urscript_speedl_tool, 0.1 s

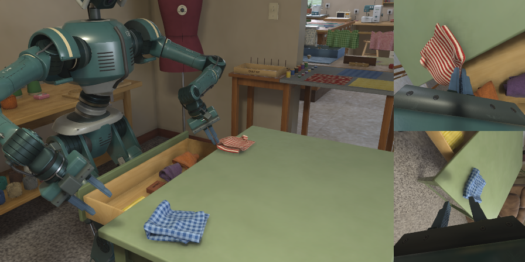R -233 451 752, 56 78 29, 68 -63 39, 43. L 60 536 1319, 45 89 10, -88 46 -15, 4. Base. Camera 1362, -1 35 94, 100 2 0

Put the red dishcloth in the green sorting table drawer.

speedl(in_tool([0.000, 0.000, 0.000, 0.00, 0.00, 0.00]), a=5) # right
rq_move(154) # right
speedl(in_tool([-0.021, 0.064, 0.013, 0.01, -0.04, -0.07]), a=5) # left
rq_move(254) # left
set_base([0.000, 0.000, 0.00])
